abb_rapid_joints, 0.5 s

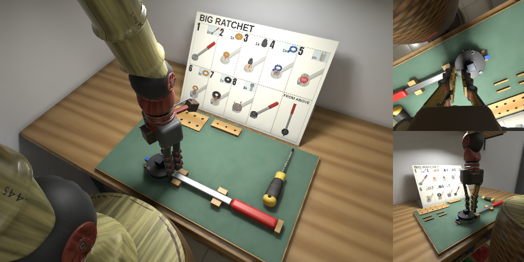R joints -7 -8 42 127 0 19 -147, 328 38 66, -1 0 -100, 43 90 -1, 14. Torso joints 258. Camera 18 -244 654, 56 35 -75, 47 -88 -6
MoveAbsJ [-7.3,-7.7,41.7,127.5,-0.5,18.9,-146.7], vmax, fine, tool0;
g_MoveTo 13.7;
Set_torso [258.4];

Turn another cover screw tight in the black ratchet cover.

MoveAbsJ [-7.4,-7.6,41.6,127.3,0.5,19.1,-160.8], vmax, fine, tool0;
g_MoveTo 0.0;
